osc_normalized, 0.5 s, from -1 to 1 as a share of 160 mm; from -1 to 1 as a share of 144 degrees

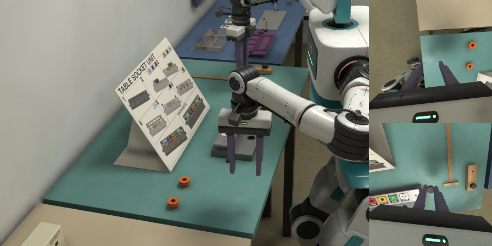R 344 -354 112, -1 -1 -100, -53 -85 2, 23. L 350 330 123, 0 0 -100, 99 -17 0, 57. Base. Camera 375 1555 965, 9 -87 -49, -100 -7 -7

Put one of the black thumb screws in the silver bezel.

[0.133, 0.853, 0.001, 0.003, -0.002, 0.139, 1.00, 0.000, 0.000, 0.000, 0.000, 0.000, 0.000, 0.11, 0.000, 0.000, 0.000]
